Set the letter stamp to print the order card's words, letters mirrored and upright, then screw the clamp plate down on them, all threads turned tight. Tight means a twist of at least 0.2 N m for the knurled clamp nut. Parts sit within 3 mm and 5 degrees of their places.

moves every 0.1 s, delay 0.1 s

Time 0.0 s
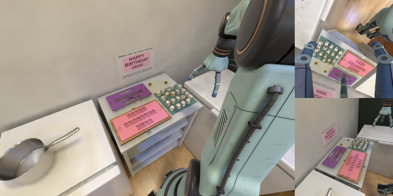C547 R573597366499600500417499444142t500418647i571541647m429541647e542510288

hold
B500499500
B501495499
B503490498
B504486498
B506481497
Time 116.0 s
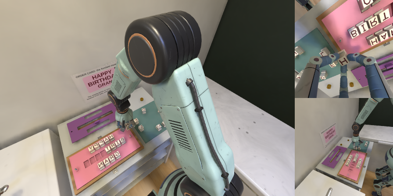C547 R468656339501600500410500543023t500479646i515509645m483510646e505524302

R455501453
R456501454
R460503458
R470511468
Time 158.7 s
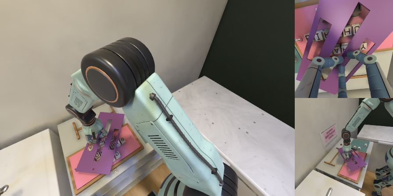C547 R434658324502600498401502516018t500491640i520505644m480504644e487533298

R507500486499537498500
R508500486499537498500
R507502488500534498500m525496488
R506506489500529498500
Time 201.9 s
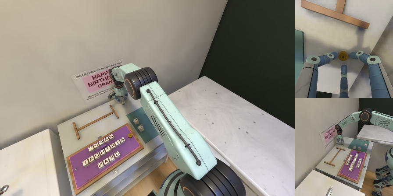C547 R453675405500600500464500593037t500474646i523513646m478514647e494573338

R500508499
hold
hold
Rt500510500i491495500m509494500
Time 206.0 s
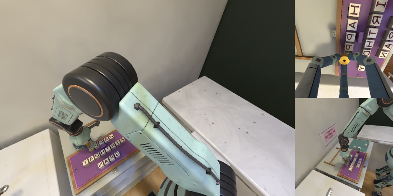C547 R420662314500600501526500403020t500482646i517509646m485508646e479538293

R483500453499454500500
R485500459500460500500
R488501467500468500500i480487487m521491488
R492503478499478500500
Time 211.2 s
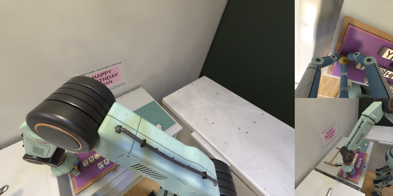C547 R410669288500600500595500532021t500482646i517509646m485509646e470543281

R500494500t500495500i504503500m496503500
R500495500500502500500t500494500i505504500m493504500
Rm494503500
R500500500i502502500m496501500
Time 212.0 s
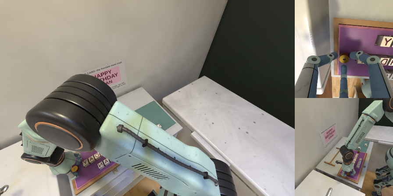C547 R411667288500600500598500520037t500474646i523513646m477513646e471542281

R500500500501443500500
R500500500501440500500
R500500500500440499500
R500500500500439499500
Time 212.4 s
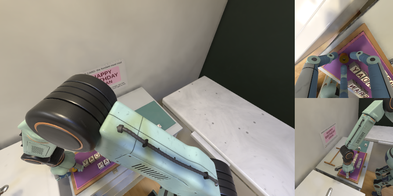C547 R410667288500600500550500586037t500474646i523513646m477513646e471541281

R500500500500440500500
R500500500500440500500
R501500500500440500500
R500500500500440500500
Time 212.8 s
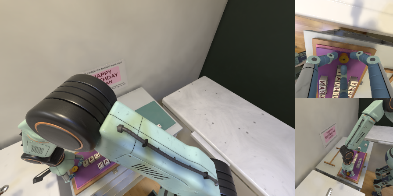C547 R411667288500600500463500593037t500474646i523513646m477513646e471541281

R500499500501440500500
R500500500501441499500
R500500500501440499500
R500500500500441500500
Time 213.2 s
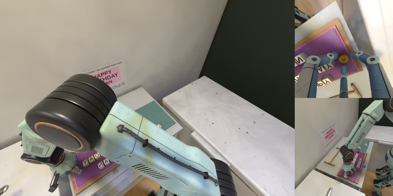C547 R411667288500600500404500529037t500474646i523513646m477513646e471541281

R500500500500440500500
R501500500500439499500
R501500500501439499500
R500500500501441500500
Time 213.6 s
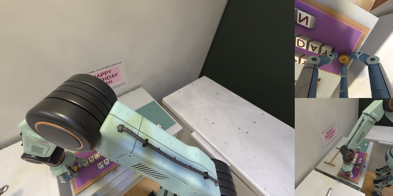C547 R411667288500600500417500444037t500474646i523513646m477513646e471541281

R500500500500439500500
R500500500500439499500
R500500500500440500500
R500500500500441500500
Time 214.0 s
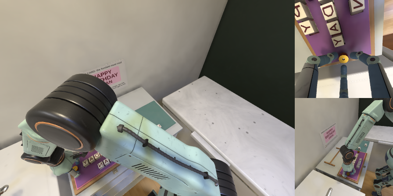C547 R411667288500600500492500400037t500474646i523513646m477513646e471541281

R500499500501440500500
R500500500501440500500t500506500i496498500m505498500
R500500500500440500500t500502500i499500500m502499500
R500501500500445499500t500507498i492495497m509495497
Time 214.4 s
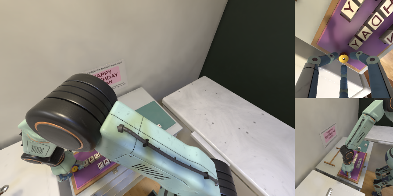C547 R411667288500600500573500431033t500477647i521512646m479512646e471541281

R500504500501465500500t500505500i497498500m504498500
R500507500500491500500i498499501m503498501
R501505500500522500500t500497501i499500502m497502502
R501502500500547500500i498499501
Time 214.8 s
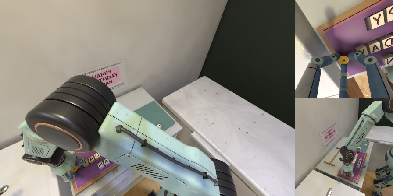C547 R411669288500600500592500461025t500480647i518511646m483510647e471542281

R500500500500558501500i496498500
R500500500500559501500t500506498i495497497m507496497
R500500500499559500500t500513495i488493493m516491493
R499500500499560500500t500518492i481489488m522487488
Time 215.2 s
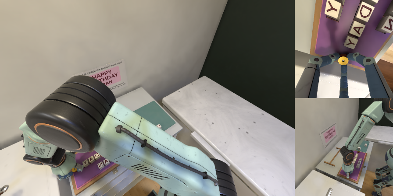C547 R411669288500600500532500405023t500479646i515509646m483511646e470542281

R500500500500560500500t500518492m520487488
R500500500500561500500i481490488
R501500500500560500500t500516492
R501499500500559501500
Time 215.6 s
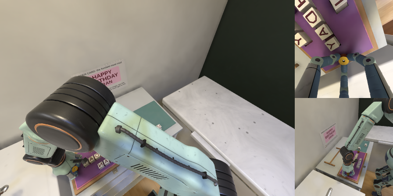C547 R411669288500600500446500416020t500482646i515509645m485510646e470543281

R500499500499560501500
R500500500499560500500
R501500500499560500500
R501499500500560500500
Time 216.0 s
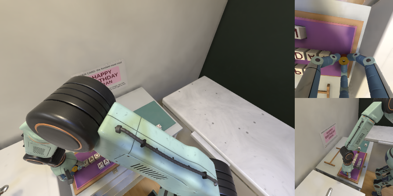C547 R411669288500600500401500490020t500482646i515509645m484510646e470543281

R501500500500560500500
R500500500500560501500
R500499500500559501500
R501499500499560500500
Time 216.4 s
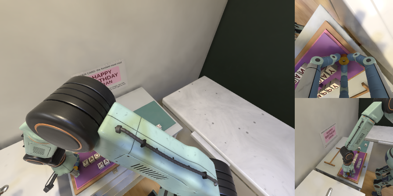C547 R411669288500600500430500572020t500482646i515509645m485510646e470543281

R501500500499560500500
R500500500500561501500
R500499499500560501500
R500500500500560500500
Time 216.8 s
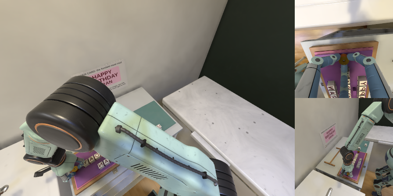C547 R411669288500600500513500599020t500482646i515509645m485510646e470543281

R500500500500559500500
R500499500500559500500t500512495i485492492m515491492
R500500500500560501500t500504499i495497498m505497498
R501499500500557501500t500499500i501501500m499500500
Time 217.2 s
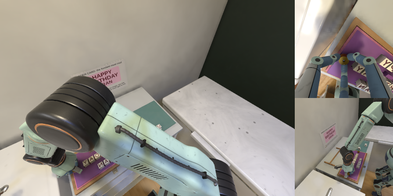C547 R411669288500600500585500552021t500481646i516509645m485510646e470543281

R501496500500534500500t500497500i503502500m497501500
R500494500500512500500t500496499i504503500m496502500
R500494500t500495499i505504500m494503500
Rt500496500m495502500
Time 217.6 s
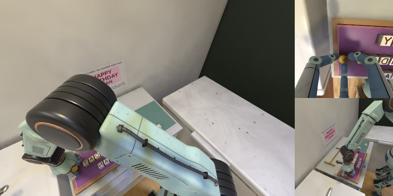C547 R411668288499600500599501512028t500477646i519511646m482512646e471542281

Ri503502501
Rt500499501
R500500500500496500500
R500500500500477500500
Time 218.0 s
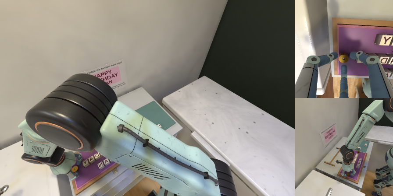C547 R411667288500600500599500513037t500474646i523513647m478513646e471541281

R500500500500456499500
R500500500500446499500
R500500500500444500500
R500500500500444500500
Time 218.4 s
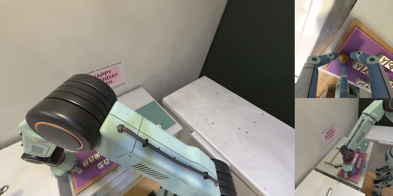C547 R411667288500600500572500569037t500474647i523513647m478513646e471541281

R500500500500444500500
R500500500500445500500
R500500500501444500500
R500500500501444500500
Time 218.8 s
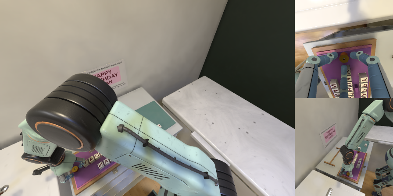C547 R411667288500600500496500600037t500474647i523513647m478513646e471541281

R500500500500445499500
R500500500500444499500
R500500500500445500500
R500500500500443500500
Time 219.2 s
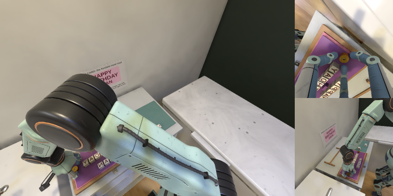C547 R411667288500600500424500565037t500474647i523513647m478513646e471541281

R500500500500444500500
R500500500501444500500
R500500500501445500500
R500500500500444499500
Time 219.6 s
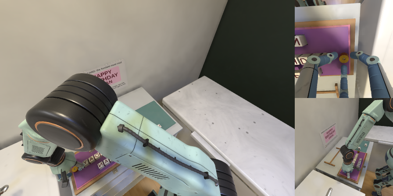C547 R411667288499600500401499487037t500474647i523513647m478513646e471541281

R500500500500444499500
R500500500501444500500
R500500500501445500500
R500499500500445499500
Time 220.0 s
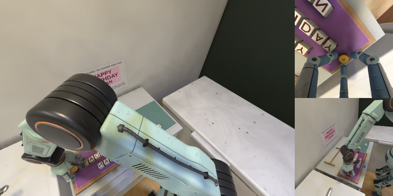C547 R411667288499600500443500418037t500474647i523513647m478513646e471541281

R500500500500444499500
R500500500500444500500
R500500500500444500500
R500500500501445500500
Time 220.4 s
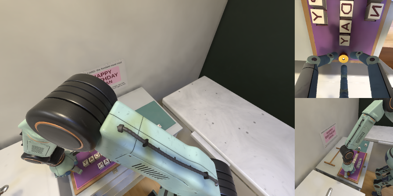C547 R411667288500600500522500403037t500474647i523513647m478513646e471541281

R500500500501444500500t500505500i494497500m504497501
R500500500500444500500i491495500m509495501
R500500500500448500500t500505500i495497500m508495500
R500504500500468500500t500505500i495497500
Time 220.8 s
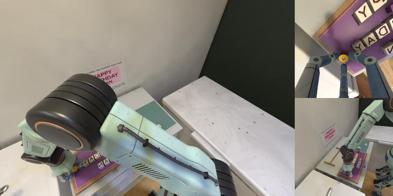C547 R411667288500600500587500450026t500478647i518510647m482511647e471541281

R500507500500492500500t500505500m501499500
R500506500500523500500t500502499i496497498m505498498
R500503501500547500500t500506497i490494495m510494495
R500501500500559500500t500507496i489494494m511492494
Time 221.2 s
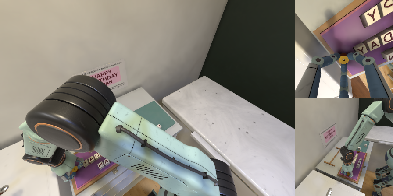C547 R411669288500600500585500447022t500480647i516509647m484510647e470542281

R500501501500562500500m512492494
R500501501500562500500t500508496i488494494m512492493
R500501501500561501500t500509496i488493494m514491493
R501501501500559501500i487492493m515490492
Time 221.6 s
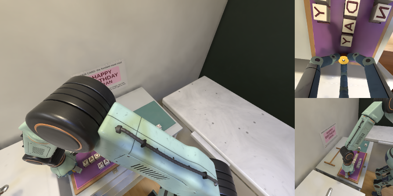C547 R411669288500600500510500401021t500481646i515509646m484509647e470542281

R501500500499561500500t500510495i486492492
R501500500499560500500t500511495i485491491m517489490
R501501501500559500500t500512495i484491491m518489490
R501500500500560500500t500512494i483490490m519488489
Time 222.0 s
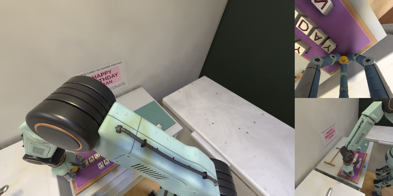C547 R411669288500600500429500430020t500481646i515509646m484509647e470542281

R501500500499561500500t500513494i482489489m520487488
R501500500499560500500
R501500500500560500500t500515493i480488488m522486486
R501500499500560500500
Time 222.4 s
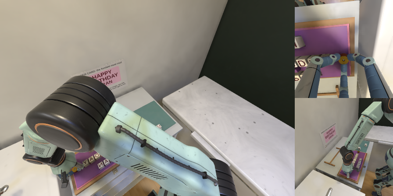C547 R411669288500600500401500511020t500481646i515509646m485509647e470543281

R501500499500561501500
R501500499499560501500
R501500499499560500500
R501500499499560500500
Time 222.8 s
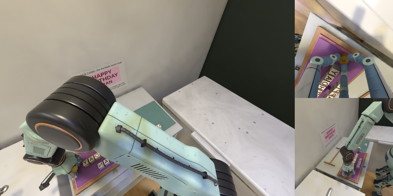C547 R411669288500600500447500585020t500482646i515509646m485509646e470542281

R500500499500561500500
R500500499500560500500
R500500499500559501500
R500501499500560501500
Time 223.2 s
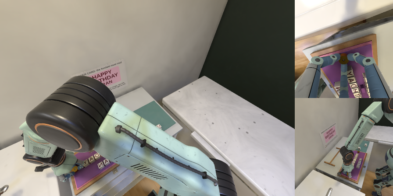C547 R411669288500600500534500594020t500482646i515509646m485509646e470543281

R500500499500560501500t500511495i484491491m516488490
R500500499499561500500t500504498i494497497m506496497
R499500499499555500500t500499500i501501500m499501500
R499497500500536500500t500497500i502502500m497502500
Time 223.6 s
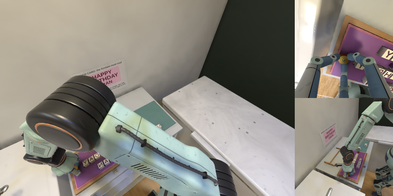C547 R411669288500600499594500533021t500481646i516509646m485509647e470542281

R500494500t500495500i504503500m496502500
R500494500500502500500t500493500i506504500m493503500
Rt500496500i505503500
Ri503501500
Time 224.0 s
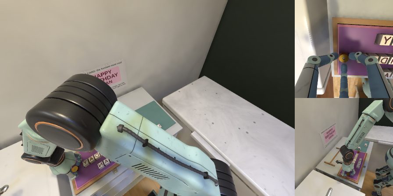C547 R411667288500600500599500513033t500474646i521513647m479512647e471541281

Rm499500500
R500501500500496500500t500500501
R500500500500475500500
R500500500501453500500
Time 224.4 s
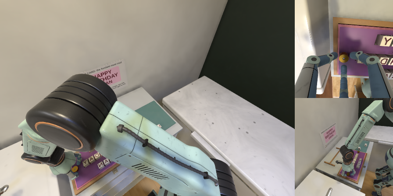C547 R411667288500600500598500519037t500474647i523513647m477513647e471541281

R500500500501442500500
R500500500500441500500
R500500500500440499500
R500500500500440499500
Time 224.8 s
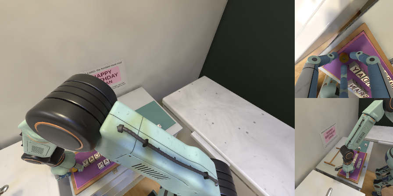C547 R411667288500600500550500586037t500474647i523513647m477513647e471541281

R500500500500440500500
R500500500500440500500
R501500500500439500500
R500500500500439500500
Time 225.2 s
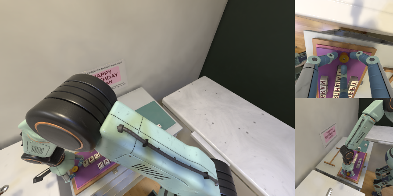C547 R411667288500600500464500593037t500474647i523513647m477513647e471541281

R500500500501440500500
R500500500501440499500
R500500500500441499500
R500500500500440500500
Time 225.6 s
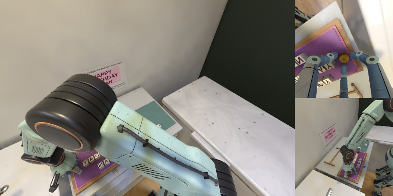C547 R411667288500600500405500530037t500474647i523513647m477513647e471541281

R500500500500439500500
R500500500501440499500
R500500500501441499500
R500500500500441500500
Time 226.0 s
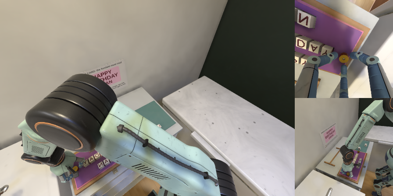C547 R411667288500600500417500444037t500474647i523513647m477513647e471541281

R500500500500440500500
R500500500500439500500
R500500500501440500500
R500500500501440500500
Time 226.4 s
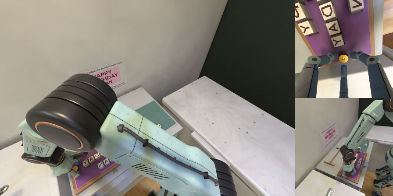C547 R411667288500600500492500400037t500474647i523513647m477513647e471541281

R500500500500440499500
R500500500500440499500t500506500i496497500m505497500
R500500500501440500500
R500501500501444500500t500506500i496498500m505497500
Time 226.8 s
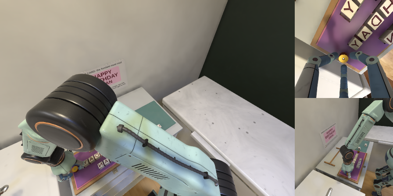C547 R411667288500600500573500431032t500477647i521512647m479512647e471541281

R500504500500465500500t500506500i495498500m505497500
R500507500500491500500i495498500m505497500
R500506500500523500500t500502499i499499499m501499499
R500503500499547500500t500508496i493495496m508495495
